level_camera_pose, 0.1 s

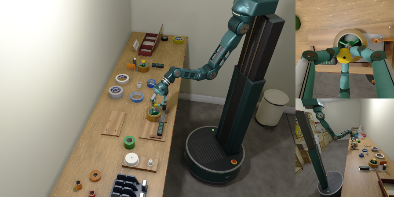R 61 1149 1269, -30 94 -13, 69 31 66, 26, tips 0 -21 152, 18 10 152, -19 11 152. Base. Camera 1290, 1 66 75, 100 -1 0
R515787567470594487569531566026t500500500i500500500m500500500 B500500500

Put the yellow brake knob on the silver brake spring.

R514788567470595488569531566011t500508497i490494495m510495496 B501500500
